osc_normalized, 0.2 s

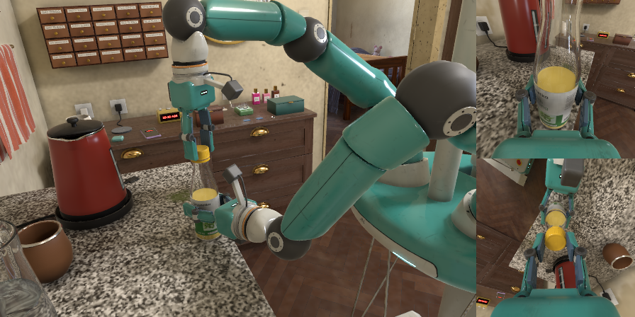R 600 -91 1078, 0 0 -100, 80 60 0, 36. L 606 -102 950, 42 -90 -11, -91 -42 0, 55. Camera 715 516 1312, -28 -88 -39, -94 32 -6

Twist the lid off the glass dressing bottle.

[0.003, -0.002, 0.002, -0.006, -0.006, 0.603, 1.00, 0.000, 0.000, 0.000, 0.000, 0.000, 0.000, 0.05]
